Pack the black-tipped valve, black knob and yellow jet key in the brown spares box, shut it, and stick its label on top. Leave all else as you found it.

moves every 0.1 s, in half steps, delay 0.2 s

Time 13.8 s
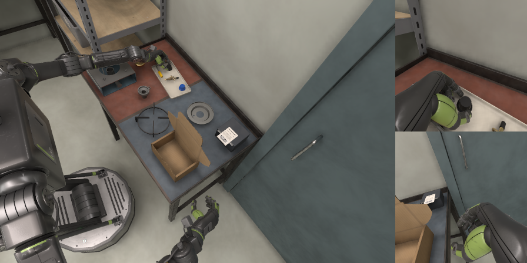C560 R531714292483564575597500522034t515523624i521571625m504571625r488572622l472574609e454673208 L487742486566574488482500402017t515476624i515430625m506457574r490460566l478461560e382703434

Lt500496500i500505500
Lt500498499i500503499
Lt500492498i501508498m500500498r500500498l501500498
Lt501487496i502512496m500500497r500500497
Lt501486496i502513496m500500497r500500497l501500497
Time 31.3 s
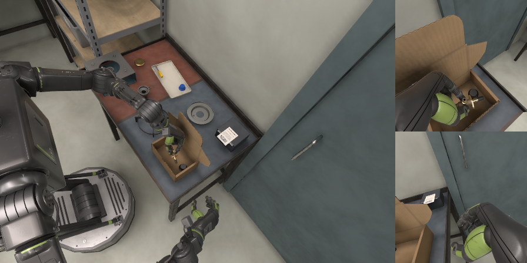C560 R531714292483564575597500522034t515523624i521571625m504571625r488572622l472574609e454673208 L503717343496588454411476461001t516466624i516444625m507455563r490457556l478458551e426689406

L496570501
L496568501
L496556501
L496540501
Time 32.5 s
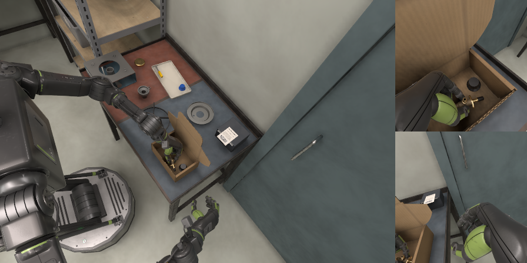C560 R531714292483564575597500522034t515523624i521571625m504571625r488572622l472574609e454673208 L502741343497589454411476460004t515468624i516442626m507455563r490457556l478458551e420700404

Lt500504500m500501504l500501503
Lt500501500i500496500m500501508r500502507l501502506
Lr500500504l501500503
Lm499499504r500500502l500500503
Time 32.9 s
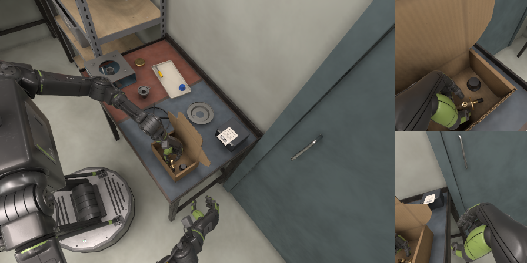C560 R531714292483564575597500522034t515523624i521571625m504571625r488572622l472574609e454673208 L502741343497588454411476460013t515473624i515434625m507456567r490459559l478460554e420700404

Lm499500502r500500502l500500502
Lm500500502
Lm500500502r500500502
L498494501m500500502r500500502l501500501
L498480501
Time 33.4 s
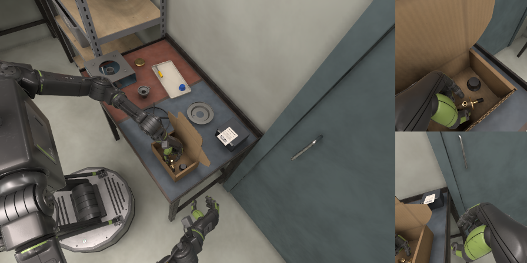C560 R531714292483564575597500522034t515523624i521571625m504571625r488572622l472574609e454673208 L502741343497589454411476460012t515473624i515434625m506457573r490459564l478460558e420700404

L498460501r500501501
L495434503l500501501
L489418507497500497500
L474422517490496492500
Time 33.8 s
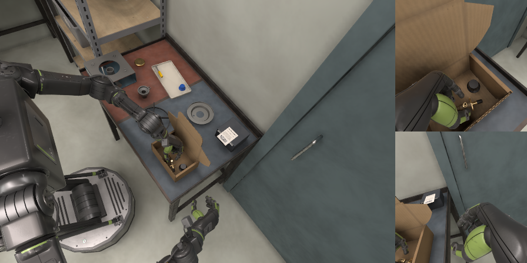C560 R531714292483564575597500522034t515523624i521571625m504571625r488572622l472574609e454673208 L502735343497588454411476460012t515473624i515434625m506457574r490460566l479460559e421699405

L456436530480492489500
L443458542475490484500e432522564
L437472552472490481500
L439482564471488479500
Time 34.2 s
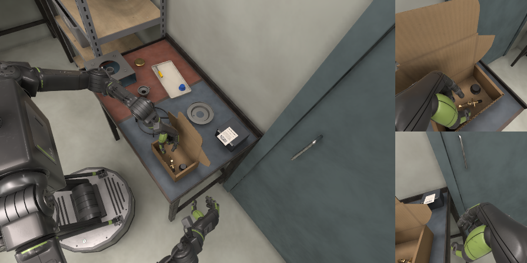C560 R531714292483564575597500522034t515523624i521571625m504571625r488572622l472574609e454673208 L496720348505583445412478459012t515473624i515434625m506457574r490460566l479461560e417697412

L441488574475486478500
L448492584480482479500
L457494594486480479500
L474494602495478481500e409492537
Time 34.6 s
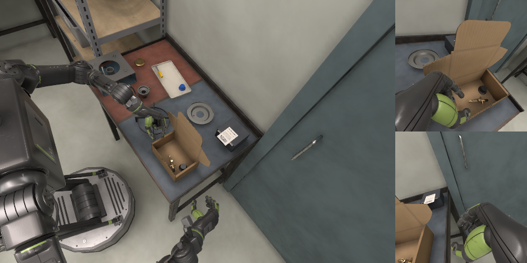C560 R531714292483564575597500522034t515523624i521571625m504571625r488572622l472574609e454673208 L484716362524569431413484454012t515473624i515434625m506457574r490460566l479461560e395704426

L490492602502478485500
L502492593507480488500
L510496582508480492500
L510496561509484495500
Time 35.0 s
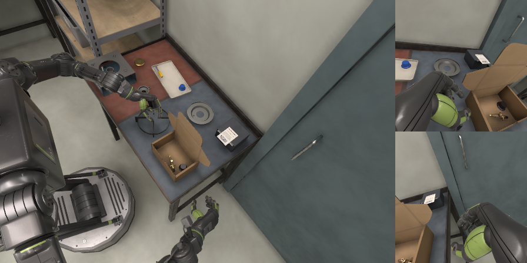C560 R531714292483564575597500522034t515523624i521571625m504571625r488572622l472574609e454673208 L481714385543563435420494440012t515473624i515434625m506457574r490460566l479461560e375703435

L507496542507490496500
L501498520
L498498507
hold
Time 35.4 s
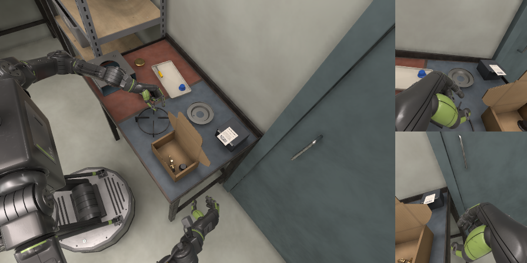C560 R531714292483564575597500522034t515523624i521571625m504571625r488572622l472574609e454673208 L484714397552564444426500432012t515473624i515434625m506457574r490460566l479461560e371702436

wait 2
Lt499504501i499494501
Lt499516502i498481502
Lt500527501i499471500
Lt500533498i500472498
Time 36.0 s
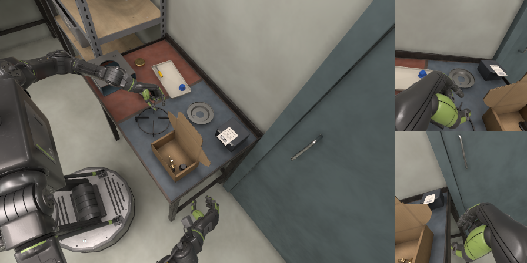C560 R531714292483564575597500522034t515523624i521571625m504571625r488572622l472574609e454673208 L484714397552564444426500432013t515473624i515432626m506457574r490460566l479461560e371702436

Li501479496
Lt500514497
hold
hold
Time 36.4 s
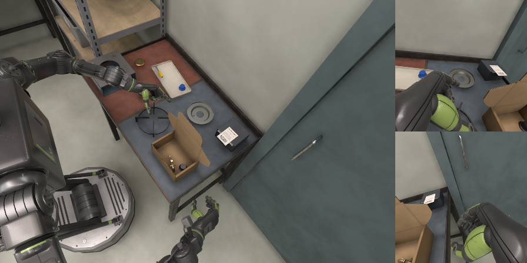C560 R531714292483564575597500522034t515523624i521571625m504571625r488572622l472574609e454673208 L484714397552564444426500432067t515509624i515397625m506457574r490460566l479461560e371702436

hold
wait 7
L496498518497502503500t500496502i500502501
L494500539495506505500t500484501i500512501
L493500566492510508500t500483500i500512501
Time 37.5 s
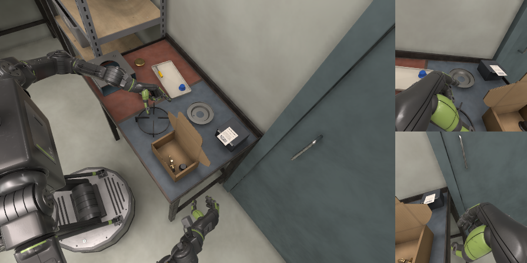C560 R531714292483564575597500522034t515523624i521571625m504571625r488572622l472574609e454673208 L484714397552564443426500432071t515513623i515396624m506457574r490460566l479461560e371702436

L492502585490512511500t501488501i500511496
L489504598491514513500i500510488
L489508605493516514500t501500499i501512483
L491512606500516516500t500502497i501510487
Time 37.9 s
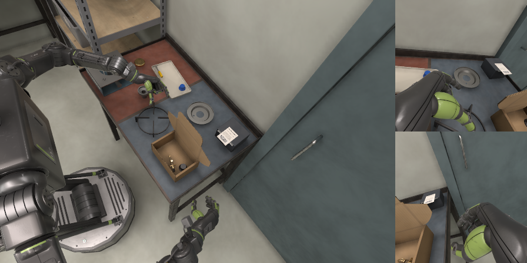C560 R531714292483564575597500522034t515523624i521571625m504571625r488572622l472574609e454673208 L483715410544564437422492438048t514496626i515410625m506457574r490460566l479461560e367694442

L492516602507516519500t500497494i502510494
L492520593513516519500t500491487i501508498
L492522591520516521500t501489483
L493522583527512522500t500490487i500503500
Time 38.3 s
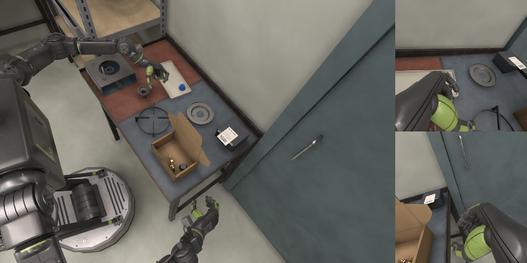C560 R531714292483564575597500522034t515523624i521571625m504571625r488572622l472574609e454673208 L481718433528568432417481447039t516495623i516425608m506457574r490460566l479461560e370687444

L495520574530510521500t501491493
L495518566530510519500t501493498
L495516559532508518500t500499500i501503499m500500499l500500499
L498516552533506516500t500500501i500500499m500499500
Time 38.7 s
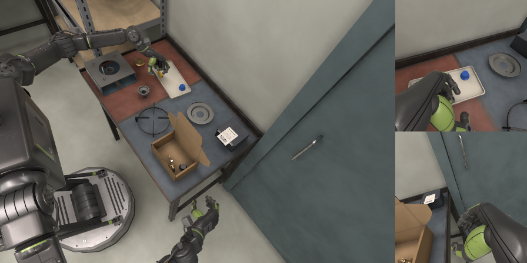C560 R531714293483564575597500522034t515523624i521571625m504571625r488572622l472574609e454673208 L479724451509582444415477452022t516481607i517431608m506457574r490460566l479461560e381683444

L498516548531506516500t500498500
L496520547531508516500t500496499i500503499m500500499r500500499
L497524544533508516500i500499501m500501500r500499500l501500500
L496534538530506513500t500499500i500499501
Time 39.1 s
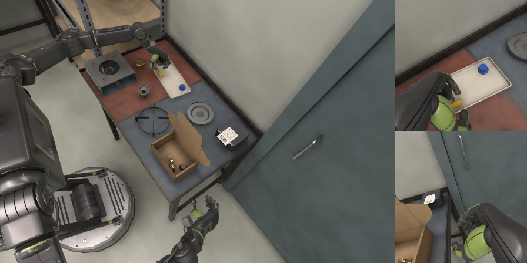C560 R531714292483564575597500522034t515523624i521571625m504571625r488572622l472574609e454673208 L478728464495593464416477452019t517478607i517431607m506456574r490460566l478461559e388680443

L496542530524504512500m500500501r500500501
L495542518517502508500
L496534507e507506496
L496518501
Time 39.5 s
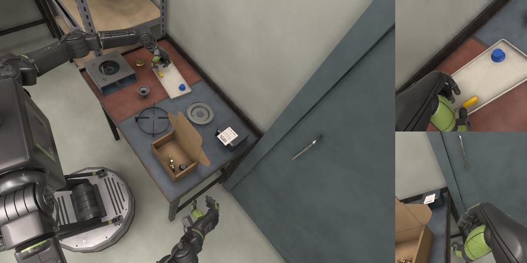C560 R531714292483564575597500522034t515523624i521571625m504571625r488572622l472574609e454673208 L477736474483598486416478451016t517475606i517431608m506457574r490460566l479461559e394679441

hold
L498498499
hold
L498500501
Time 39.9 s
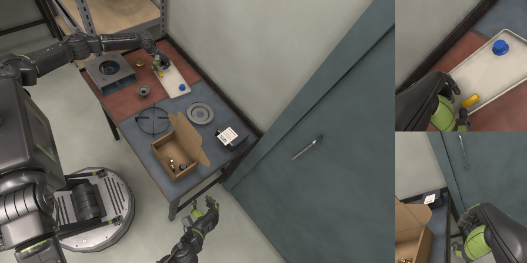C560 R531714292483564575597500522034t515523624i521571625m504571625r488572622l472574609e454673208 L477741475482598489416479451016t517475606i517431608m506457574r490460566l479461559e395680440

L496510501
L494522502
L496524501
L498518501t501495500i501505500
L498510501
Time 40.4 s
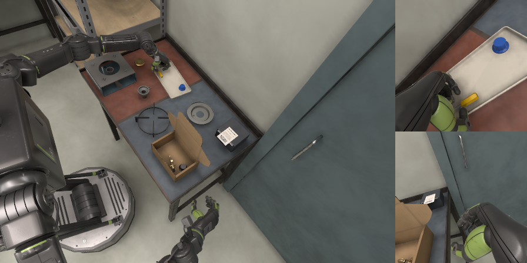C560 R531714292483564575597500522034t515523624i521571625m504571625r488572622l472574609e454673208 L477743475482598489416479450016t517475606i517431608m506457574r490460566l479461559e395681440

L498504501i500504500
L498502501t500501500i500501500
Lt500500499i500503499m500500499r500500499
L502500501503498497500t500497499i501505498m500500497r500500497l500500498
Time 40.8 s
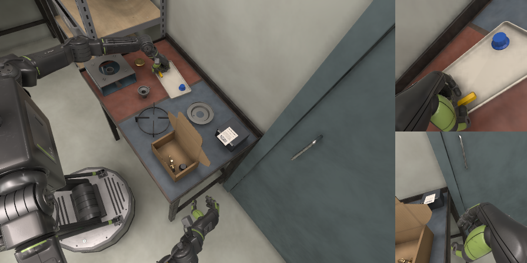C560 R531714292483564575597500522034t515523624i521571625m504571625r488572622l472574609e454673208 L477746475482598489416479451010t517471607i518435608m506457574r490460566l479461559e395683439

L505500505505498495500t500495498i501506497m500500497
L508500506504500493500t500499501i499498501m500500501r500500501l500500501
L508500508504500491500t500501501i499496502
L510500506506500490500
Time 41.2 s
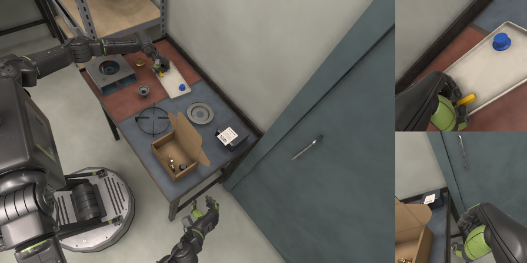C560 R531714292483564575597500522034t515523624i521571625m504571625r488572622l472574609e454673208 L478747476484598491416482450005t518468605i519440606m506457572r490460564l479461558e395683439

L508500506506500492500
L508500506508500490500
L508502506507500486500t500495500i501505500
L503502505506500490500
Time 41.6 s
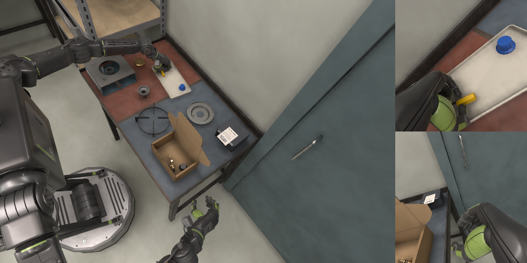C560 R531714292483564575597500522034t515523624i521571625m504571625r488572622l472574609e454673208 L480747477490599494415488449007t517469606i518436608m506457574r490460566l479461560e395684439

L501502502i500505500
Lt500501499i500501499
L498502499t500498498i500503498m500500499r500500498l500499499
Lt501495497i501505497m500500497r500500497l501500497
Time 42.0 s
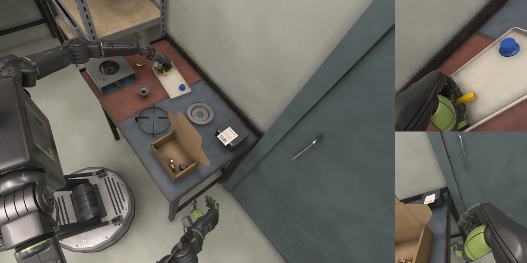C560 R531714292483564575597500522034t515523624i521571625m504571625r488572622l472574609e454673208 L482748478497600498414497449003t517467607i518440608m506457574r490460566l479461560e393685439

Ll501500497
Lt501494498i501506498m500500497r500500497l501500497
Lm500500497r500500497l500500497
L498496499m500500497r500500497
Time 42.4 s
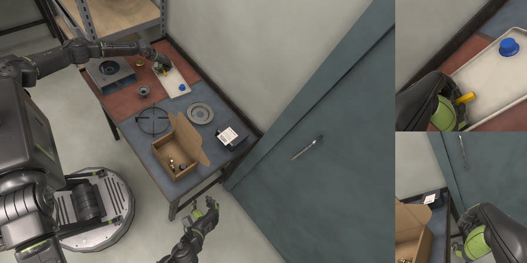C560 R531714292483564575597500522034t515523624i521571625m504571625r488572622l472574609e454673208 L482748478497600498414497449003t517467605i518440607m506457572r490460564l479461558e393686439

L498482499m500500497r500500497l500500498
L497464495501500498500
L494446477508502490500m500500497r500499497l500499498
L489442451516502483500
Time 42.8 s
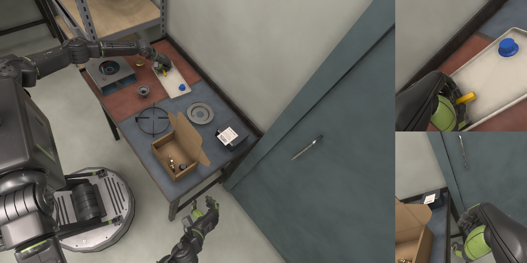C560 R531714292483564575597500522034t515523624i521571625m504571625r488572622l472574609e454673208 L482747478497600498414496449002t518467606i518441607m506457568r491460560l479461554e392685439

L486452431521502478500m500500497
L484462419522504475500m500499498r499499499l500499499
L487468412524504475500
L488472408526504472500e458522497
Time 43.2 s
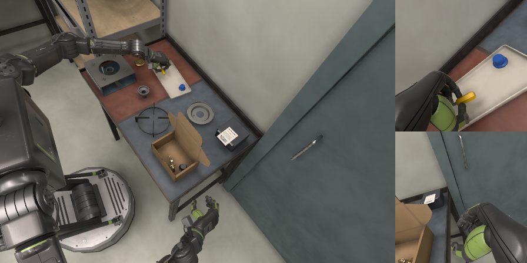C560 R531714292483564575597500522034t515523624i521571625m504571625r488572622l472574609e454673208 L481736469508599509414512450002t518467606i518441607m506456565r491459557l479460552e379684444

L487476404526504472500m500499499r500498499l500499499e467526492
L486476402524504475500e480532487
L487478398524506475500e491540482
L490480393523506477500e502546477
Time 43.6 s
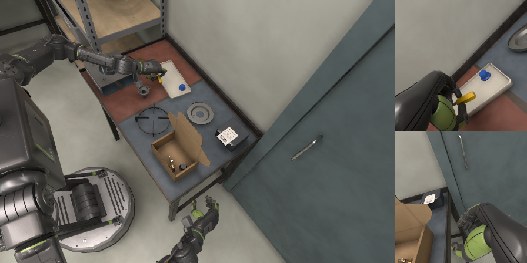C560 R531714292483564575597500522034t515523624i521571625m504571625r488572622l472574609e454673208 L478730450528592527418538457003t518467606i518441607m506455563r490458556l478459551e369689444

L492482392520506482500e516546473
L494484394519506485500e525546468
L499488395514508490500e534544466
L502490394511508495500e544542463
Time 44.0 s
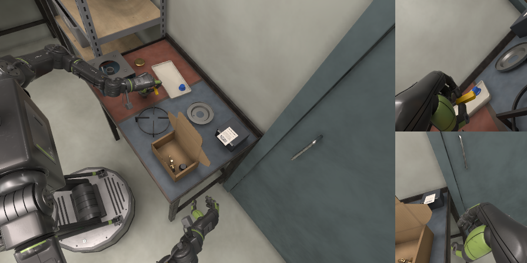C560 R531714292483564575597500522034t515523624i521571625m504571625r488572622l472574609e454673208 L477725428544580540425558469003t518467606i518441607m506455562r490457556l478458551e369698439

L507490395506508500500e555538458
L511490395502508506500e562534454
L520490397499508511500e571526450
L527490400494508516500e580520445
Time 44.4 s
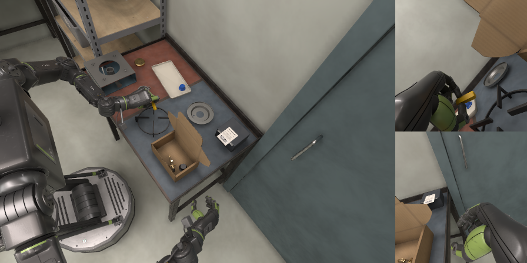C560 R531714292483564575597500522034t515523624i521571625m504571625r488572622l472574609e454673208 L477723404550574544426563478003t518467606i518441607m506455562r490457556l478458551e378707431

L536488403491510519500e585510440
L545490407488510524500e589502437
L558488414486510526500e591490432
L564488421484510527500e587482431
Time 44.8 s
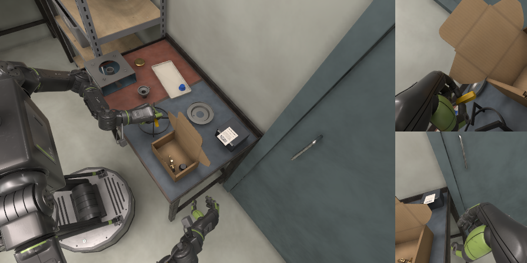C560 R531714292483564575597500522034t515523624i521571625m504571625r488572622l472574609e454673208 L483721381545581538418554481003t518467606i518441607m506455562r490457556l478458551e395712418

L564490429486510525500e578474435
L559494441487508522500
L545500459488506518500
L528504474492504510500
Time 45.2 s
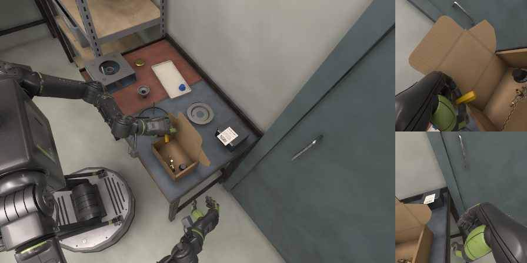C560 R531714292483564575597500522034t515523624i521571625m504571625r488572622l472574609e454673208 L496720362529592527407534483003t518467606i518441607m506455562r490457556l478458551e414708403

L512502491497502503500
hold
hold
hold
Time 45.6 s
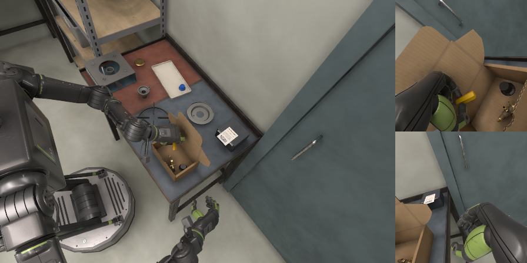C560 R531714292483564575597500522034t515523624i521571625m504571625r488572622l472574609e454673208 L503721355521596521404524485003t518467606i518441607m506455562r490457556l478458551e420705396

hold
hold
L498516499
L498534499
L498556501
